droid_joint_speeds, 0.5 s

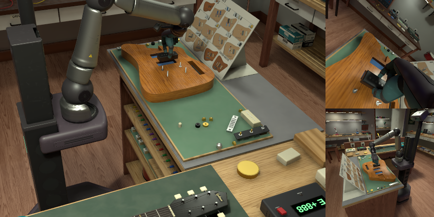R joints -14 20 -12 92 -137 -72 79, 489 148 971, 0 -1 -100, 2 100 -1, 17, tips 15 24 125, 15 68 125, 7 45 63, -10 43 56, -22 42 51. Torso joints 558. Base. Camera -184 -1321 1831, 33 74 -58, 92 -39 2

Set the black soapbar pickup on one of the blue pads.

[-0.03, 0.06, 0.02, 0.01, 0.03, 0.07, -0.02, 0.98, 0.000, 0.000, 0.000, 0.000, 0.000, 0.000, 0.000, 0.000, 0.000, 0.000, 0.000, 0.000, 0.000, 0.000, 0.000, 0.000, 0.000, 0.000, 0.000]
